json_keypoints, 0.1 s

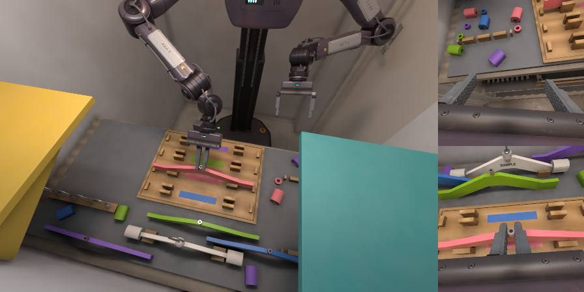R 656 -185 986, 73 -10 -67, -14 -99 0, 11. L 414 151 1009, 71 -1 -71, -25 -94 -24, 110. Base. Camera 959 -96 1595, -54 -5 -84, -8 100 -1
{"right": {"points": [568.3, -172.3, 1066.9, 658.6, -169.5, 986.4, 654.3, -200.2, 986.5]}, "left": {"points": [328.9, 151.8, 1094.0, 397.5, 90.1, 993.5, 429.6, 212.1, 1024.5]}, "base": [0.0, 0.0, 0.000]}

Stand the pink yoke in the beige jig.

{"right": {"points": [567.3, -172.9, 1055.9, 657.0, -175.7, 975.5, 654.2, -195.5, 975.6]}, "left": {"points": [328.6, 151.9, 1094.1, 397.2, 90.1, 993.6, 429.4, 212.2, 1024.5]}, "base": [-0.1, -0.1, 0.000]}
